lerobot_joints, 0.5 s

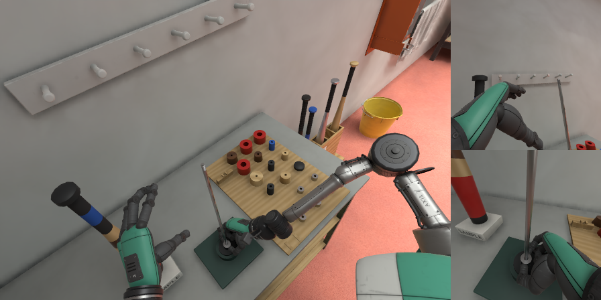R joints 129 28 -123 113 -131 35 -55, 537 65 47, -2 56 -83, 100 1 -1, 9, tips 18 30 106, 18 63 108, 6 45 63, -10 42 56, -22 41 51. L joints 80 75 -32 125 69 -30 60, 541 161 412, 55 -71 -44, -66 -5 -75, 96, tips 15 12 123, 21 -106 124, 4 -106 125, -13 -107 122, -28 -104 102. Torso joints 144. Base. Camera 265 175 839, 57 -35 -75, -63 -77 -11
{"right_j1.pos": 129.0, "right_j2.pos": 28.2, "right_j3.pos": -123.1, "right_j4.pos": 113.2, "right_j5.pos": -131.1, "right_j6.pos": 34.6, "right_j7.pos": -55.3, "right_grip.pos": 9, "right_thumb_x.pos": 18.5, "right_thumb_y.pos": 29.8, "right_thumb_z.pos": 106.4, "right_index_x.pos": 18.1, "right_index_y.pos": 62.9, "right_index_z.pos": 108.3, "right_middle_x.pos": 6.4, "right_middle_y.pos": 44.9, "right_middle_z.pos": 62.9, "right_ring_x.pos": -10.4, "right_ring_y.pos": 42.5, "right_ring_z.pos": 55.6, "right_little_x.pos": -21.8, "right_little_y.pos": 41.4, "right_little_z.pos": 51.0, "left_j1.pos": 79.9, "left_j2.pos": 75.4, "left_j3.pos": -31.5, "left_j4.pos": 124.5, "left_j5.pos": 69.5, "left_j6.pos": -30.3, "left_j7.pos": 60.4, "left_grip.pos": 100, "left_thumb_x.pos": 15.0, "left_thumb_y.pos": 12.0, "left_thumb_z.pos": 123.1, "left_index_x.pos": 21.1, "left_index_y.pos": -105.7, "left_index_z.pos": 124.2, "left_middle_x.pos": 4.0, "left_middle_y.pos": -106.2, "left_middle_z.pos": 125.3, "left_ring_x.pos": -12.6, "left_ring_y.pos": -106.9, "left_ring_z.pos": 121.5, "left_little_x.pos": -28.2, "left_little_y.pos": -104.4, "left_little_z.pos": 102.2, "t1.pos": 144.2, "forward.pos": 0.0, "left.pos": 0.0, "turn_left.pos": 0.0}

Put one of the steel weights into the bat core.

{"right_j1.pos": 132.3, "right_j2.pos": 34.2, "right_j3.pos": -125.3, "right_j4.pos": 116.6, "right_j5.pos": -128.4, "right_j6.pos": 33.1, "right_j7.pos": -59.5, "right_grip.pos": 18, "right_thumb_x.pos": 17.9, "right_thumb_y.pos": 22.6, "right_thumb_z.pos": 106.4, "right_index_x.pos": 17.7, "right_index_y.pos": 70.3, "right_index_z.pos": 108.0, "right_middle_x.pos": 6.4, "right_middle_y.pos": 44.4, "right_middle_z.pos": 64.9, "right_ring_x.pos": -10.6, "right_ring_y.pos": 42.6, "right_ring_z.pos": 56.9, "right_little_x.pos": -21.5, "right_little_y.pos": 41.4, "right_little_z.pos": 52.0, "left_j1.pos": 80.1, "left_j2.pos": 75.3, "left_j3.pos": -31.5, "left_j4.pos": 124.5, "left_j5.pos": 69.4, "left_j6.pos": -30.5, "left_j7.pos": 60.5, "left_grip.pos": 100, "left_thumb_x.pos": 15.0, "left_thumb_y.pos": 12.0, "left_thumb_z.pos": 123.1, "left_index_x.pos": 21.1, "left_index_y.pos": -105.6, "left_index_z.pos": 124.2, "left_middle_x.pos": 4.0, "left_middle_y.pos": -106.2, "left_middle_z.pos": 125.3, "left_ring_x.pos": -12.6, "left_ring_y.pos": -106.9, "left_ring_z.pos": 121.5, "left_little_x.pos": -28.2, "left_little_y.pos": -104.4, "left_little_z.pos": 102.2, "t1.pos": 144.1, "forward.pos": 0.0, "left.pos": 0.0, "turn_left.pos": 0.0}
